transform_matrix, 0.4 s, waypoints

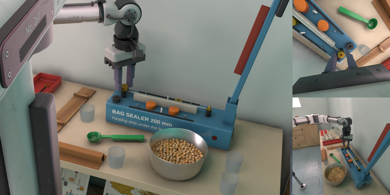R 741 -239 113, 0 0 -100, -65 76 0, 29. Base. Camera -300 -310 710, 85 0 -52, 4 -100 7
matrix: -0.758 -0.653 -0.002 0.741 -0.653 0.758 -0.001 -0.239 0.002 0.001 -1.000 0.113; gripper: 0.029
base: 0.000 0.000 0.000

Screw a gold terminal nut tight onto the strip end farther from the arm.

matrix: 0.044 -0.999 -0.001 0.741 -0.999 -0.044 0.000 -0.240 -0.001 0.001 -1.000 0.113
